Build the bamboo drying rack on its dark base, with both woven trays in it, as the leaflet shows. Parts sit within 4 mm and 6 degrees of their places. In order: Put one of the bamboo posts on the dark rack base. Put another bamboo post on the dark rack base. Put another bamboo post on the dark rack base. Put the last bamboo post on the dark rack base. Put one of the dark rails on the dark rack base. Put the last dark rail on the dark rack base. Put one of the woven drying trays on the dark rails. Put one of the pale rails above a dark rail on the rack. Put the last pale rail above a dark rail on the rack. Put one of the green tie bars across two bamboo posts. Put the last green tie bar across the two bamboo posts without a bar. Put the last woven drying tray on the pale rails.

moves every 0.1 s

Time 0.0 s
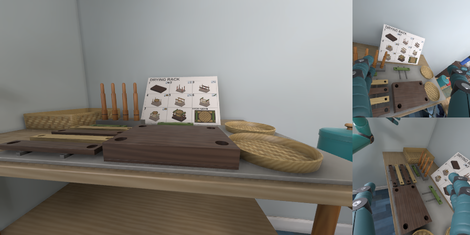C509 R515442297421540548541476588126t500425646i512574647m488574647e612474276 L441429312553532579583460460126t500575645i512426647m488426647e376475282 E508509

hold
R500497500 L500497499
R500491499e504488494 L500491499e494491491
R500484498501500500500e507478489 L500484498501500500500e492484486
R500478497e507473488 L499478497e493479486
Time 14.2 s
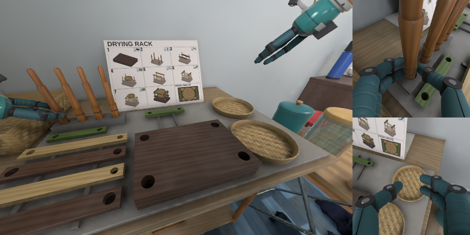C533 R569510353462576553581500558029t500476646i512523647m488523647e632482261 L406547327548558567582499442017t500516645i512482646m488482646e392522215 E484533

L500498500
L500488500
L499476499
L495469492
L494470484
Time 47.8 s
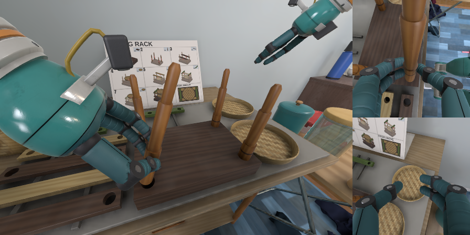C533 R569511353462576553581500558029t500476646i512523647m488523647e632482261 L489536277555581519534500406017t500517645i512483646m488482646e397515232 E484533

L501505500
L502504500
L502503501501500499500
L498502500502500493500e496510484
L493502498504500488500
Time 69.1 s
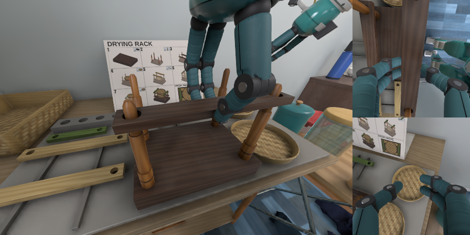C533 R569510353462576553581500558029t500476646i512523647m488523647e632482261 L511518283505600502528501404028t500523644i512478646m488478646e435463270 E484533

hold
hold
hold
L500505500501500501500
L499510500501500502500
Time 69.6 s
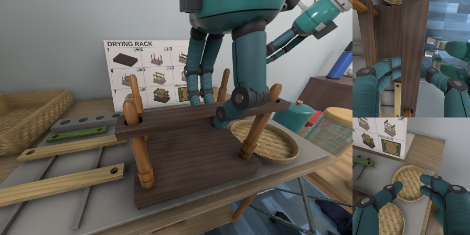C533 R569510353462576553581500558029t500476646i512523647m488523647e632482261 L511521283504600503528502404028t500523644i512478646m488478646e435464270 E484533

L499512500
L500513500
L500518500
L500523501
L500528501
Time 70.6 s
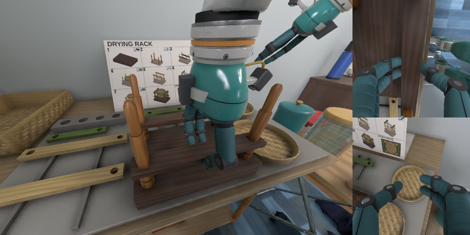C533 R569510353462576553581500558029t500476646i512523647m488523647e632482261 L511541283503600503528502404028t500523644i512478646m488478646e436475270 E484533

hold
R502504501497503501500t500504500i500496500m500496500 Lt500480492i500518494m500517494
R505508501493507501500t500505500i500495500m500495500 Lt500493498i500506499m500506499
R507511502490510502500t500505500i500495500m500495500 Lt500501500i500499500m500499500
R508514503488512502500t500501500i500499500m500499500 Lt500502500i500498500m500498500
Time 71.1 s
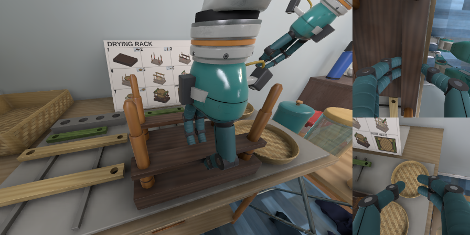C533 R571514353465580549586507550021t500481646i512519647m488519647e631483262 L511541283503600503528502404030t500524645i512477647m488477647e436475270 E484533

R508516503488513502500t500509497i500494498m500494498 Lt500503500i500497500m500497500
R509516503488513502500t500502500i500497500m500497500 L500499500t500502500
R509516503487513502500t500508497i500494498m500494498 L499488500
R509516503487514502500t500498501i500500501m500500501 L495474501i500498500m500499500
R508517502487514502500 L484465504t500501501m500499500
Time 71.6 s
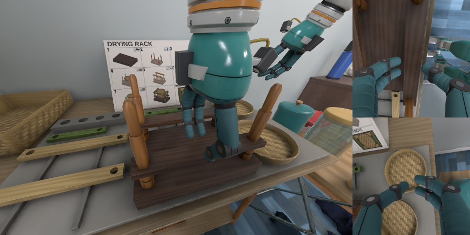C533 R577524355473590535596521520011t500486644i512514646m488514646e626485268 L509533284503600503528502404036t500527645i512474647m488474647e435472270 E484533

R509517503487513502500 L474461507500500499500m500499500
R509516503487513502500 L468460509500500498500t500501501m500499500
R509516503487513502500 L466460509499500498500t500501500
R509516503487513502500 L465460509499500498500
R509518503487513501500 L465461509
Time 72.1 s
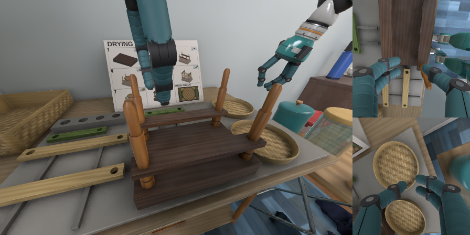C533 R581532356475595519596527493014t500484645i512515647m488515647e620488274 L493513288507600504528501404038t500528646i512473647m488473647e418460265 E484533

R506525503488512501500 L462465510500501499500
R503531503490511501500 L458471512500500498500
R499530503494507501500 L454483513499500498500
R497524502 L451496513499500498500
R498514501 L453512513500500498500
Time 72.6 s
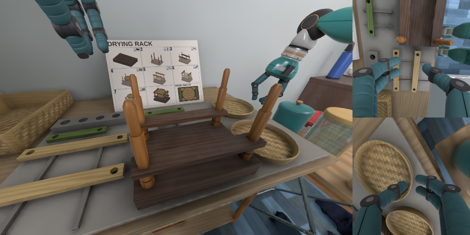C533 R582547357474596508593527474014t500484645i512515647m488515647e613493279 L469501295511599503528500404039t500529645i512473647m488473647e400456255 E484533

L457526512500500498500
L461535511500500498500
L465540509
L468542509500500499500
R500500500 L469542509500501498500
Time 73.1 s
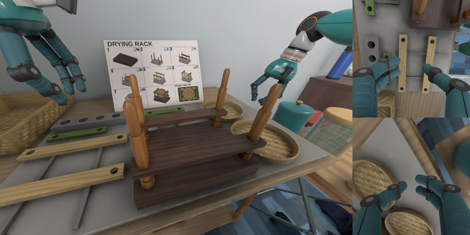C533 R582548357475596508593527474014t500484645i512515647m488515647e613494279 L447522301515599503527499404039t500529645i512473647m488473647e389468245 E484533

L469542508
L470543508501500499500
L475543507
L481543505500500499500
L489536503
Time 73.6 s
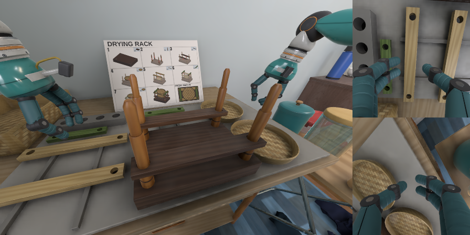C533 R582548357475596508593527474014t500484645i512515647m488515647e613494279 L433545305518598503527498404039t500529645i512473647m488473647e385480240 E484533

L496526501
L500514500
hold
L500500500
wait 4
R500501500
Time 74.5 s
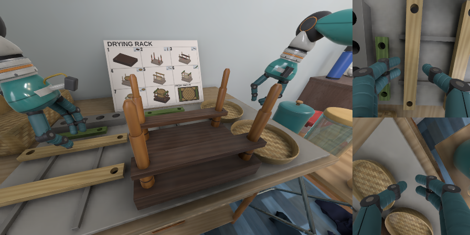C533 R582548357475596508593527474014t500484645i512515647m488515647e613494279 L433551305518598504527499404039t500529645i512473647m488473647e385483239 E484533

hold
hold
hold
R490500495
R479501490
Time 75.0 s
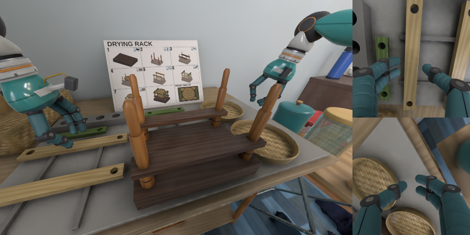C533 R579548356475596508593527475014t500484645i512515647m488515647e613494278 L433551305518598504527499404039t500529645i512473647m488473647e385483239 E484533

R471501487499500500500
R468503486
R475510490
R484517496
R491518500
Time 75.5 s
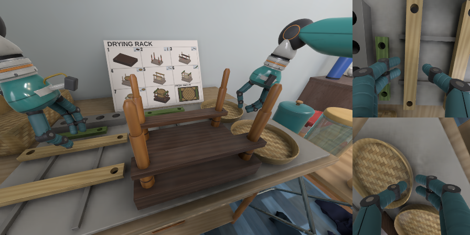C533 R567553351475596508593526474014t500484645i512515647m488515647e612499278 L433551305518598504527499404039t500529645i512473647m488473647e385483239 E484533

R496516501
R498509500
hold
R500500500
hold
Rt500503500i500496500m500496500
Rt500504500i500495500m500495500
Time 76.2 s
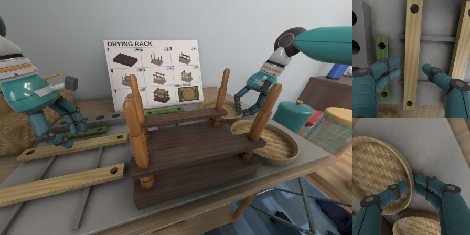C533 R566557351475596508593526474013t500484645i512515647m488515647e610501278 L433551305518598504527499404039t500529645i512473647m488473647e385483239 E484533

Rt500504500i500495500m500495500
Rt500504500i500495500m500495500
Rt500504500i500495500m500495500
Rt500504501i500495500m500495500
Rt500504501i500495500m500499500
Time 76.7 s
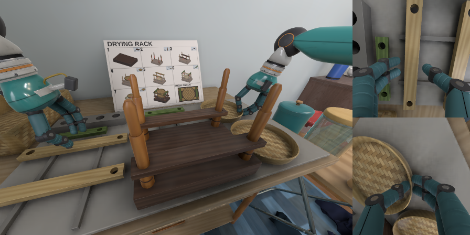C533 R566557351475596508593526474001t500490646i512508647m488508647e610501278 L433551305518598504527499404039t500529645i512473647m488473647e385483239 E484533

Rt500505498i500495498m500495498
R500498500t500515491i500488493m500487493
R500488500t500524484i500481489m500480489
R500475500500499500500t500526483i500480488m500479488e505486503
R500463501500493500500i500480489m500480490
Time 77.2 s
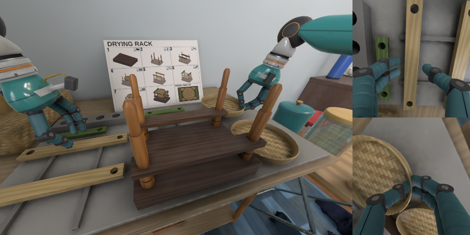C533 R566549351475596507594526476000t500492645i512506646m488506646e611498278 L433551305518598504527499404039t500529645i512473647m488473647e385483239 E484533

R500457501500487500500
R500456501500484501500
R500457501500482501500
R500457501500482500500
R500457501499482500500
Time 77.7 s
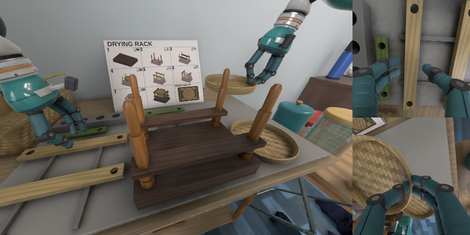C533 R566525351474596499596526507000t500492645i512506646m488506646e610487284 L433551305518598504527499404039t500529645i512473647m488473647e385483239 E484533

R500457501499481500500
R498458500499481500500e491473511
R495462498500482500500e493469509
R491466495500482500500e494470507
R484474491500482500500e493475505
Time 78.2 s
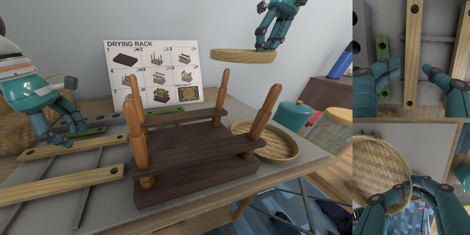C533 R563504350476597490588526540000t500492645i512506646m488506646e605472289 L433551305518598504527499404039t500529645i512473647m488473647e385483239 E484533

R477484486499482500500e494480504
R469490482499482501500e494484504
R464497479499482501500e492489504
R462498477500481501500e490494506
R460499477500481501500e486498507
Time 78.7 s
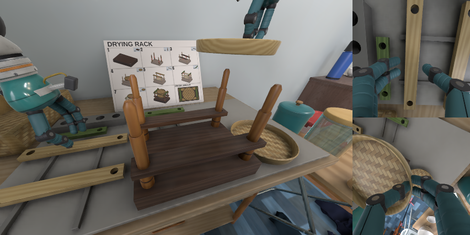C533 R544501338481596482568526569000t500492645i512506646m488506646e601464292 L433551305518598504527499404039t500529645i512473647m488473647e385483239 E484533

R460502476499482500500e484496509
R461498477500482500500e482493508
R461500477499482501500
R460500477499482501500e476497509
R461504477499482500500e475494509
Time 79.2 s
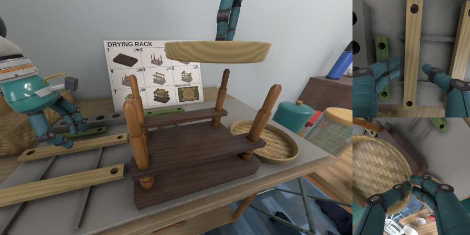C533 R524501327488596476543527586000t500492645i512506646m488506646e590462297 L433551305518598504527499404039t500529645i512473647m488473647e385483239 E484533

R464508478500483500500e476499508
R474522484500488501500e483510506
R486535492500494501500
R495542497
R499541499
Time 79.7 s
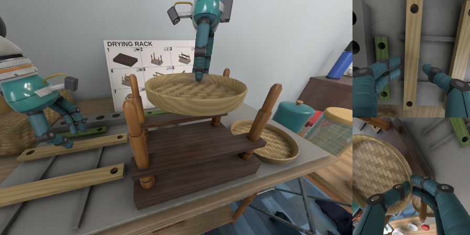C533 R512518319492596475526526593000t500492645i512506646m488506646e583468299 L433551305518598504527499404039t500529645i512473647m488473647e385483239 E484533

R500534499
R500525499
R500513500
hold
hold
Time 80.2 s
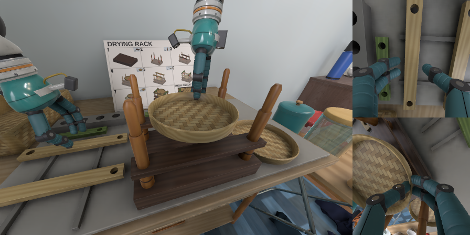C533 R512527319492596475526526593000t500492645i512506646m488506646e583474299 L433551305518598504527499404039t500529645i512473647m488473647e385483239 E484533

hold
hold
R501509499502499500500
R502517498504499499500
R502518498503499499500
R501513499502500500500
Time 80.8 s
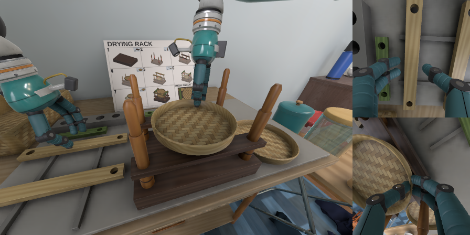C533 R513532319493597478525523594000t500492645i512506646m488506646e584476298 L433551305518598503527499404039t500529645i512473647m488473647e385483239 E484533

R500507500
R500502500
hold
hold
R500501500t500514493i500489496m500490496 L501510500501500500500
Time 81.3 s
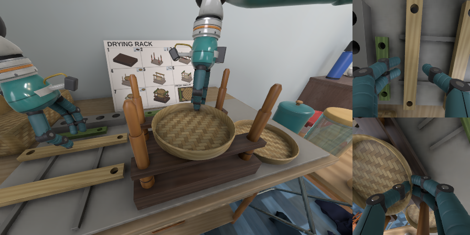C533 R513534319493598480525521594000t500492645i512506646m488506646e585477298 L433551305518598504527499404039t500529645i512473647m488473647e385483239 E484533

Rt500499500i500499500m500499500 L501518499
Rt500499500i500501500m500501500 L500519499
Rt500498500i500503500m500503500 L501515500
Rt500497500i500504500m500504500 L501509500
R500498500t500493500i500508500m500509500
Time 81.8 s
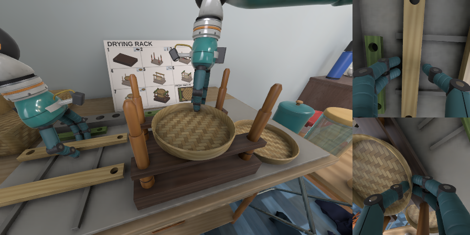C533 R513534319493598479525522594004t500488645i512510646m488509646e585477298 L433559305518598504527499404039t500529645i512473647m488473647e386487239 E484533

R501488503t500493500
R503476507t500496500i500506500
R509467513503503502500
R515463518505506504500e518478496
R520461521506508505500e522477493
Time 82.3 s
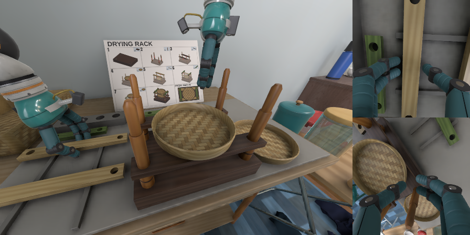C533 R518519325488598485530518594017t500483645i512516646m488516646e589470298 L433559305518598504527499404039t500529645i512473647m488473647e386487239 E484533

R523461522507509505500
R526464521508510506500
R530471519509512507500
R534480514510512508500
R536489509510512508500
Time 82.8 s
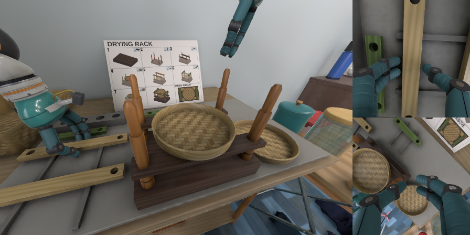C533 R534503336474596506548508587017t500483645i512517646m488516646e606462289 L433559305518598504527499404039t500529645i512473647m488473647e386487239 E484533

R538499504509513508500
R539505500509513508500
R538509497510512508500
R538510497510512508500
R539510497510512507500
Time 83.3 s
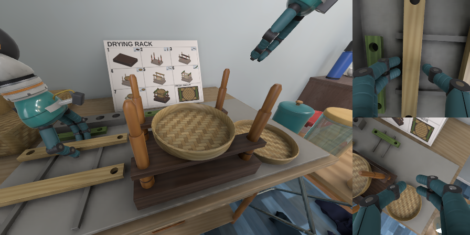C533 R553506336465589529566502575017t500483645i512517646m488516646e628457267 L433559305518598504527500404039t500529645i512473647m488473647e386487239 E484533

R538510497509512507500
R537510497509512508500
R535510498509512508500
R527507498507509506500
R519505499505506504500
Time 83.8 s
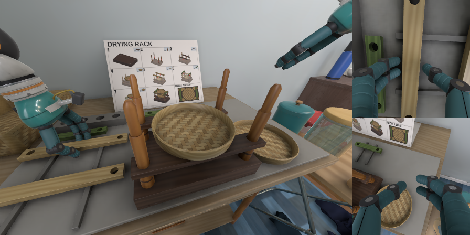C533 R572510335462578550580500560017t500483645i512517646m488516646e635444247 L433559305518598505527500404039t500529645i512473647m488473647e386487239 E484533

R510503500
R503501500
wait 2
Lt500495500i500505500m500505500
hold
Lt500495500i500505500m500505500
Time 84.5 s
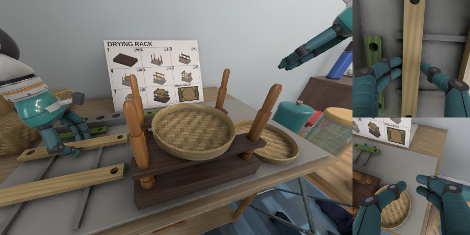C533 R575511335462576553582500558017t500483645i512517646m488516646e635442245 L433559305518598504527500404034t500526645i512475647m488475647e386487239 E484533

Lt500495500i500505500m500505500
Lt500495500i500505500m500505500
Lt500499500i500501500m500501500
Lt500489496i500509497m500508497
Lt500479491i500517494m500516494
Lt500472486i500522491m500522491
hold
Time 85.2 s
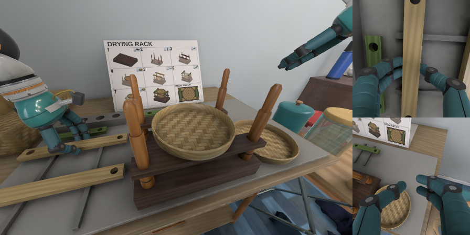C533 R575511335462576553582500558017t500483645i512517646m488516646e635442245 L433559305518598504527499404024t500521645i512479647m488479646e386487239 E484533

Lt500473487i500523491m500522491
hold
L500494500
L500483500
L500470500
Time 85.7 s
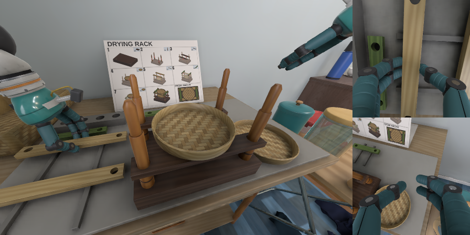C533 R575511335462576553582500558017t500483645i512517646m488516646e635442245 L433556305518598505527500404024t500520644i512479647m488479646e386486239 E484533

L500459500
L499453500500499500500
L500450500
L500450499
L500450500
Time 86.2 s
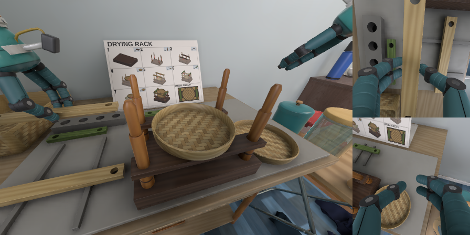C533 R575511335462576553582500558017t500483645i512517646m488516646e635442245 L433530305518598505528500404024t500520644i512479647m488479646e383473239 E484533

L504450500
L510451501
L520458502
L533467504e517482519
L543480505e522487523
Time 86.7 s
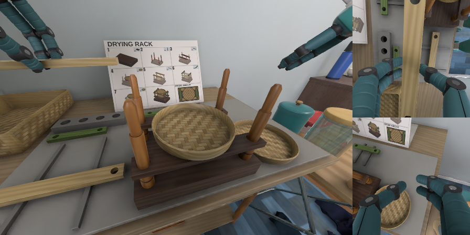C533 R575511335462576553582500558017t500483645i512517646m488516646e635442245 L442506305518598505528500404024t500520644i512479647m488479646e388462244 E484533

L548491505
L550498505
L551499505
L550500505
L550500505
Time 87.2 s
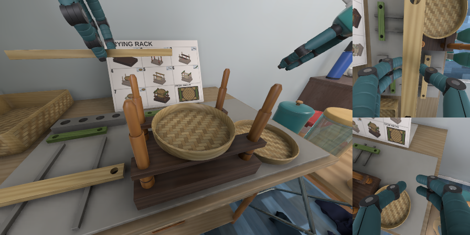C533 R575511335462576553582500558017t500483645i512517646m488516646e635442245 L467504308517598504528499404024t500520644i512479647m488479646e404460258 E484533

L551500505
L550500506
L549500506
L547500505
L538503503
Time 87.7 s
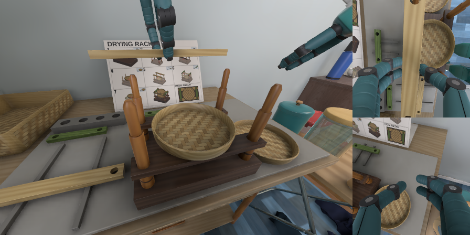C533 R575511335463576553582500558017t500483645i512517646m488516646e635442245 L497504311517598504528499404024t500520644i512479647m488479646e426458268 E484533

L524510502
L511511501
L503506500
hold
hold
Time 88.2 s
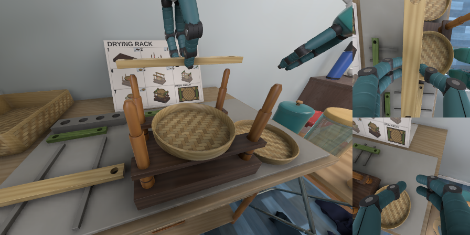C533 R575511335462576553582500558017t500483645i512517646m488516646e635442245 L504507312518598504528499404024t500520644i512479647m488479646e432460269 E484533

hold
L500506502503500500500t500474488i500524490m500523491
L500512503504501501500
L500514502503501501500
L500513501501500500500
